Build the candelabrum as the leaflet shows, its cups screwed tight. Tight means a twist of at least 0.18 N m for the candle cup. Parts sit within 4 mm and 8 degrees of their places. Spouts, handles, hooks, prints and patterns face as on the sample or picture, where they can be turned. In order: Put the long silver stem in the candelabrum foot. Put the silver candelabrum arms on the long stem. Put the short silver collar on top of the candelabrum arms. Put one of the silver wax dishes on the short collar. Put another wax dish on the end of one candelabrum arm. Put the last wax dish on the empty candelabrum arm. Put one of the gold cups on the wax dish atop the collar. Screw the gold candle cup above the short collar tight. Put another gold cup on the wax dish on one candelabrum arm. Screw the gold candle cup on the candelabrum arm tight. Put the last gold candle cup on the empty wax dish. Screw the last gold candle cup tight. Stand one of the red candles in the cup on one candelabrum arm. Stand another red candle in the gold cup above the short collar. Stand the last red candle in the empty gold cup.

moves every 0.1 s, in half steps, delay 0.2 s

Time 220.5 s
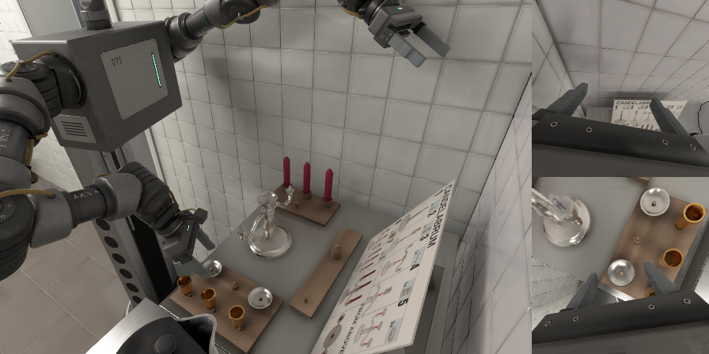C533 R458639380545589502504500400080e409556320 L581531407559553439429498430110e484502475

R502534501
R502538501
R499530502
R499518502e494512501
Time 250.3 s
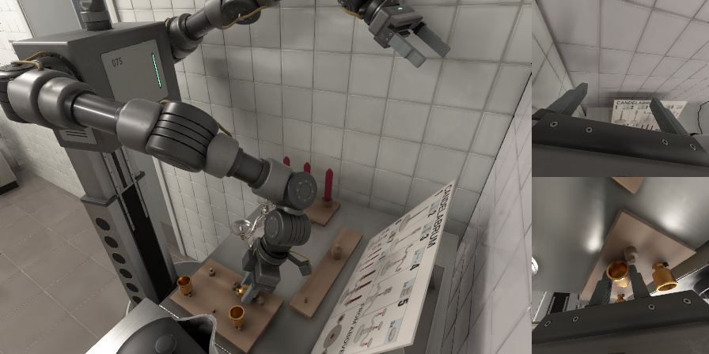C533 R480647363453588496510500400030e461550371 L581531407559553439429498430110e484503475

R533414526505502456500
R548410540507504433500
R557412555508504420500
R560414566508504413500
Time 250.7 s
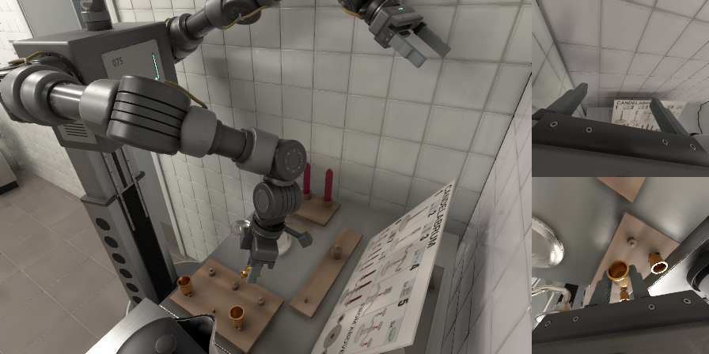C533 R484635366468595496510499400030e455535357 L581531407559553439429498430110e484503475

R557418579508502413500
R550420586508502413500
R538426593505502413500
R523434598504504415500
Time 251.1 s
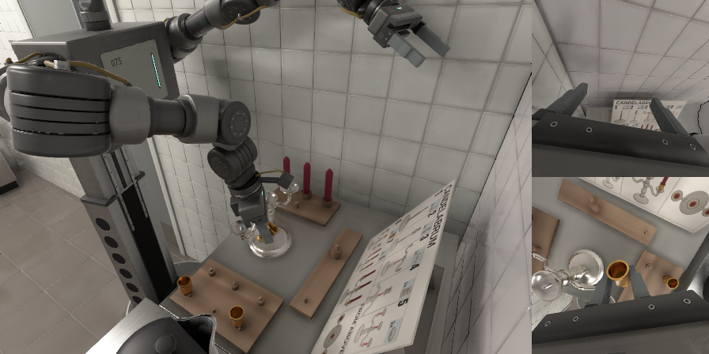C533 R497615380534594502507499400030e439524338 L581531407559553439429498430110e484503475

R507450601505502421500
R491466601505502432500
R482492576502502456500e524594522
R481512552499500478500e488612497
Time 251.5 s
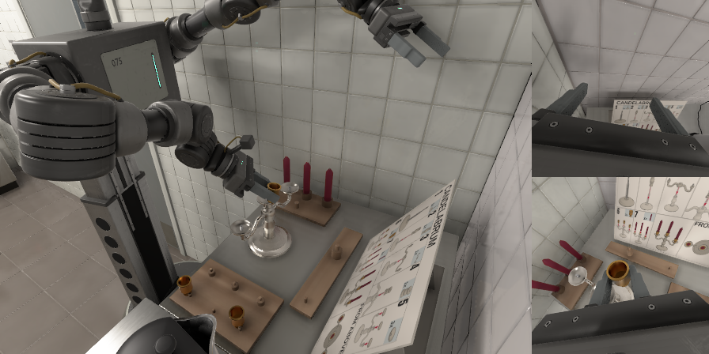C533 R501602400580560503504500400030e438531336 L581531407559553439429498430110e484503475

R488516523e453616473
Re460576477
hold
hold
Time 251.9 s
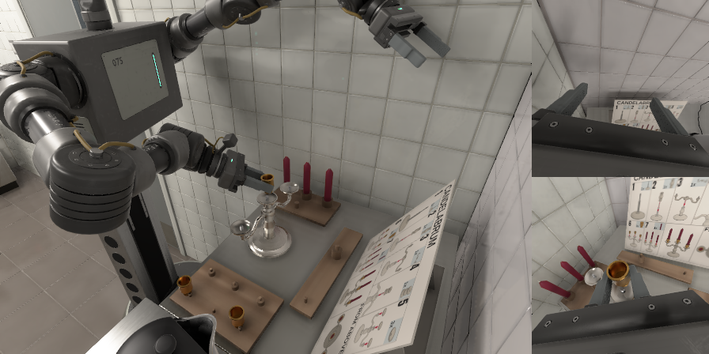C533 R498603408588548503503500400030e437552337 L581531407559553439429498430110e484503475

R501502506500500500500
hold
hold
hold
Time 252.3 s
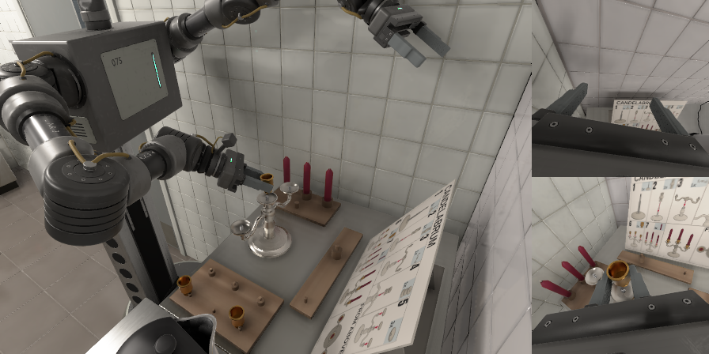C533 R498603409588548503503500400030e435555335 L581531407559553439429498430110e484502475

hold
R496504507499494502500e466542486
R497504508499486502500e434576473
R498502503500476500500e423566465
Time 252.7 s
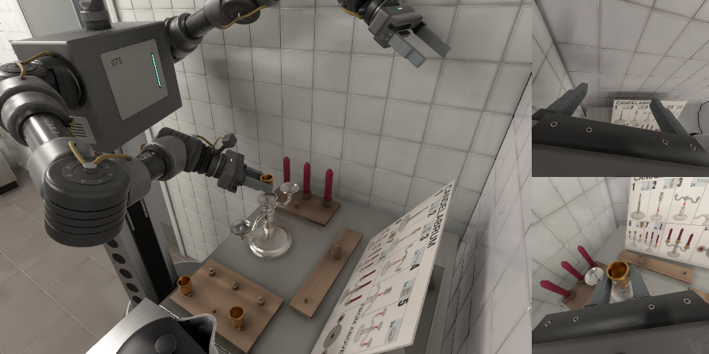C533 R498603409588548503504500400030e435556335 L581531407559553439429498430110e484502475

R499498502500468500500
R495502504500466500500
R493508507499470502500
R496510507499478502500
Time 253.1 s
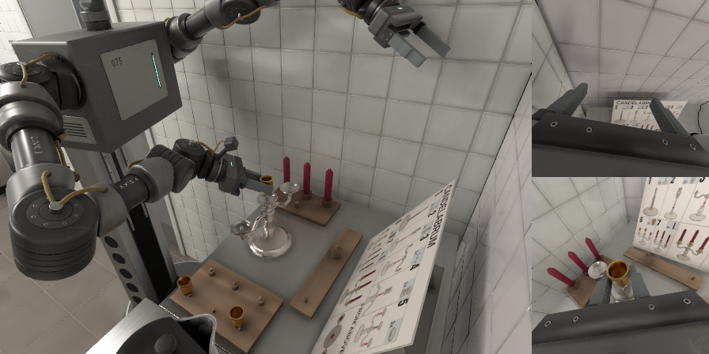C533 R497604410585549518521500402030e423565330 L581531407559553439429498430110e484503475

R498506503500488500500
R499504502500494500500
hold
R500498500
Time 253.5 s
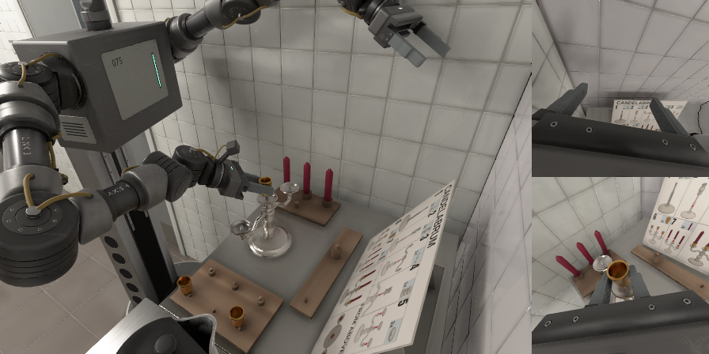C533 R496607411582550529534499406030e418565326 L581531407559553439429498430110e484503475

hold
hold
R499502502
R499504502
R499508502
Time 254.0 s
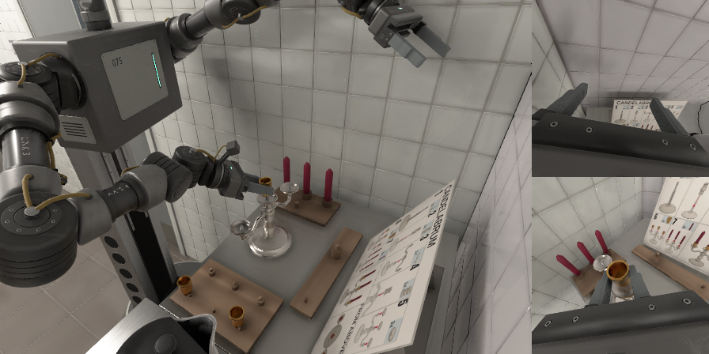C533 R496606411581550530535499406030e418565326 L581531407559553439429498430110e484503475

R500508500
R500510500
R500510500
R500500500
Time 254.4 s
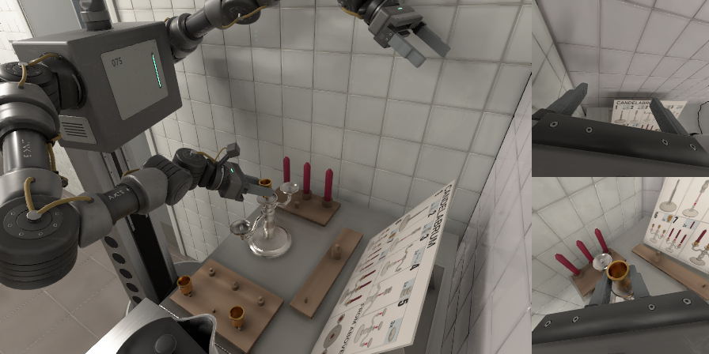C533 R496608411581550530535499406030e417566326 L581531407559553439429498430110e484503475

hold
hold
hold
hold
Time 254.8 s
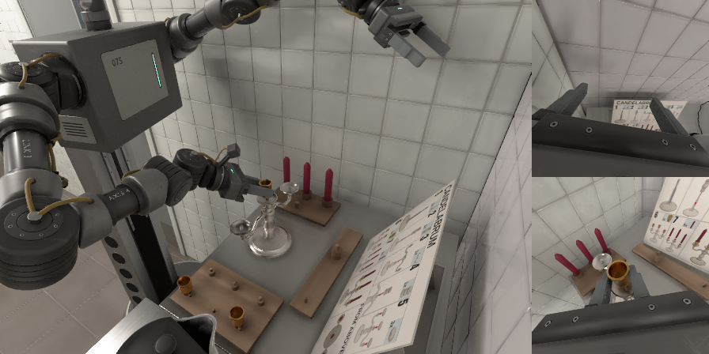C533 R496608411581550530535499406030e417567327 L581531407559553439429498430110e484503475

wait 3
R500504500
R500506500
R498510499
R498510499
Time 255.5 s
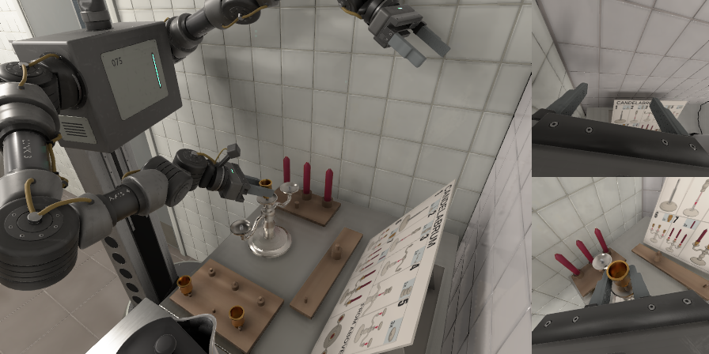C533 R496608411582550530535499406030e417567327 L581531407559553439429498430110e484503475

R498510499
R498508499
R498506499
hold
